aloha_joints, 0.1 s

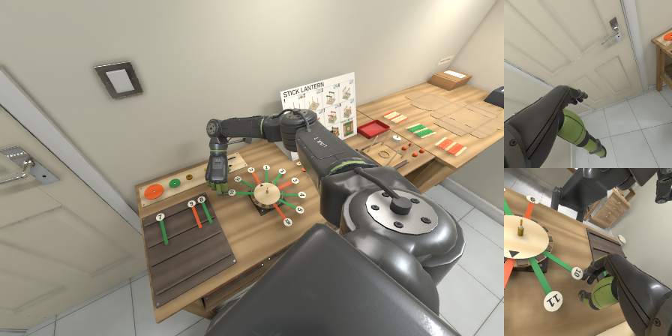R joints 73 37 -95 58 122 -90 -122, 462 -245 29, -4 4 -100, -74 67 6, 19, tips 15 30 124, 25 64 126, 7 64 125, -10 40 67, -22 39 60. L joints -24 73 69 114 86 -100 8, 324 494 344, 0 0 -100, -100 0 0, 96, tips 15 12 123, 21 -106 124, 4 -106 125, -13 -107 122, -28 -104 102. Torso joints 445. Base. Head -41 48. Camera 82 -50 607, 50 -44 -74, -66 -75 0
[-0.421, 1.280, 1.211, 1.983, 1.494, -1.741, 0.141, 1.00, 0.015, 0.012, 0.123, 0.021, -0.106, 0.124, 0.004, -0.106, 0.125, -0.013, -0.107, 0.122, -0.028, -0.104, 0.102, 1.280, 0.653, -1.663, 1.011, 2.136, -1.571, -2.137, 0.19, 0.015, 0.030, 0.124, 0.025, 0.064, 0.126, 0.007, 0.064, 0.125, -0.010, 0.040, 0.067, -0.022, 0.039, 0.060, 0.445, 0.000, 0.000, 0.000, -0.717, 0.837]

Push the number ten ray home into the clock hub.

[-0.422, 1.280, 1.211, 1.983, 1.494, -1.741, 0.140, 1.00, 0.015, 0.012, 0.123, 0.021, -0.106, 0.124, 0.004, -0.106, 0.125, -0.013, -0.107, 0.122, -0.028, -0.104, 0.102, 1.302, 0.671, -1.655, 1.046, 2.138, -1.585, -2.111, 0.20, 0.015, 0.030, 0.124, 0.025, 0.064, 0.126, 0.007, 0.064, 0.126, -0.010, 0.040, 0.066, -0.022, 0.039, 0.060, 0.445, 0.000, 0.000, 0.001, -0.716, 0.837]
